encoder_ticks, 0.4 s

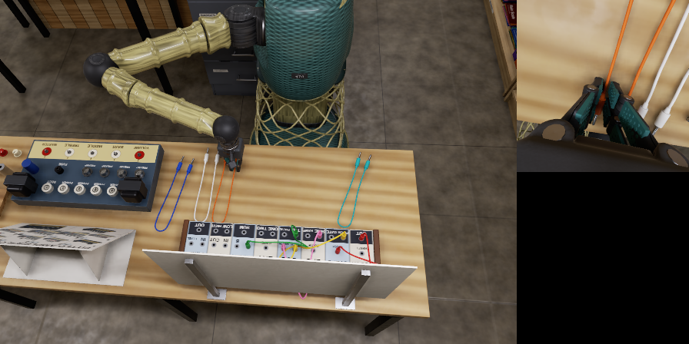R joints 105 61 75 133 95 84 76, 530 -219 859, -2 1 -100, -9 -100 0, 13. Torso joints 527. Base. Camera 1233 19 2160, -46 -10 -88, -8 99 -7
3240,2744,2906,3566,3129,3004,2913,13,527,0,0,2048

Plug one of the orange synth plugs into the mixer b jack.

3244,2744,2908,3568,3134,3007,2914,0,527,0,0,2048
